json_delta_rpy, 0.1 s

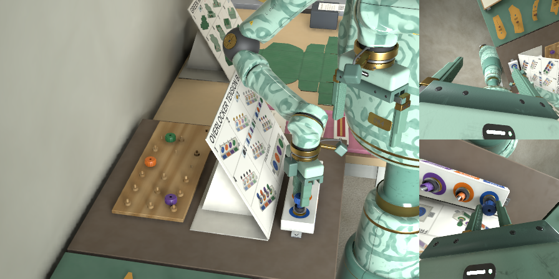R 214 -141 76, 0 -1 -100, 38 92 -1, 30. L 389 134 467, 0 0 -100, 0 -100 0, 110. Base. Camera 1264 729 1080, -56 -64 -53, -75 66 -1

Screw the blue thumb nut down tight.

{"right": {"position": {"x": 0.1, "y": 0.3, "z": 0.5}, "rotation": {"roll": 0.2, "pitch": -0.2, "yaw": -12.2}, "grip": 0.18}}
